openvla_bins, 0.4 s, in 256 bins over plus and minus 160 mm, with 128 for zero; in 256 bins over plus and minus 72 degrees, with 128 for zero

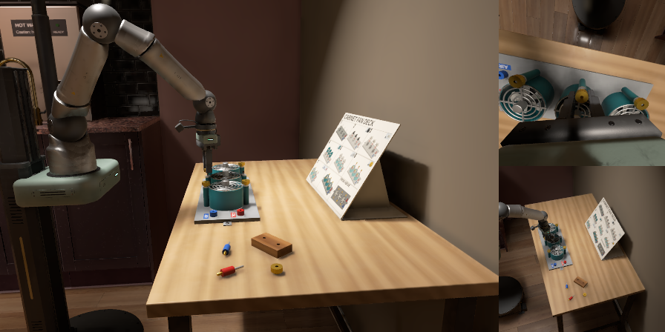R -142 8 1174, 2 97 22, -35 -20 91, 23. Camera 374, -2 -97 -23

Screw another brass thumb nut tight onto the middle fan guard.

128 134 130 129 128 127 0
